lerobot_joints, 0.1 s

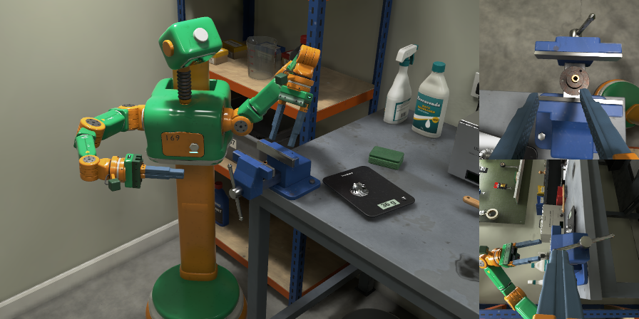R joints 105 20 -113 46 19 72 0, 456 48 1021, -8 99 -7, -1 -7 -100, 0. L joints 2 137 17 63 -31 101 -39, 332 309 1069, 36 -26 -90, -60 -80 -2, 52. Torso joints 632. Camera 1660 280 1765, -86 -6 -50, -7 100 1
{"right_j1.pos": 105.4, "right_j2.pos": 20.4, "right_j3.pos": -112.7, "right_j4.pos": 46.4, "right_j5.pos": 18.5, "right_j6.pos": 71.6, "right_j7.pos": -0.2, "right_grip.pos": 0, "left_j1.pos": 1.7, "left_j2.pos": 136.9, "left_j3.pos": 16.8, "left_j4.pos": 63.2, "left_j5.pos": -31.4, "left_j6.pos": 101.5, "left_j7.pos": -38.7, "left_grip.pos": 65, "t1.pos": 632.4}

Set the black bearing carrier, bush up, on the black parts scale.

{"right_j1.pos": 105.4, "right_j2.pos": 20.4, "right_j3.pos": -112.7, "right_j4.pos": 46.5, "right_j5.pos": 18.5, "right_j6.pos": 71.5, "right_j7.pos": -0.2, "right_grip.pos": 0, "left_j1.pos": 1.1, "left_j2.pos": 137.3, "left_j3.pos": 19.8, "left_j4.pos": 67.3, "left_j5.pos": -28.6, "left_j6.pos": 101.4, "left_j7.pos": -40.1, "left_grip.pos": 65, "t1.pos": 632.4}
